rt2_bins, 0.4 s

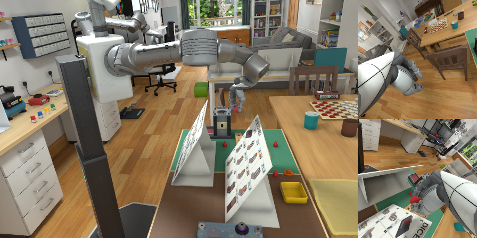R 495 -416 314, -1 -1 -100, 14 99 -1, 16, tips 16 33 134, 26 66 136, 7 65 135, -11 47 60. L 502 394 489, 0 0 -100, -100 10 0, 12, tips 16 -37 134, 26 -65 136, 7 -65 135, -11 -44 71. Base. Camera -233 -1263 769, 41 82 -40, 87 -48 -8

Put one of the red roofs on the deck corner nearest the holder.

0 128 128 128 127 127 128 252 128 128 128 128 128 128 128 128 128 128 128 128 128 128 128 128 128 128 225 128 128 128 128 128 128 128 128 128 128 128 128 179 96 163
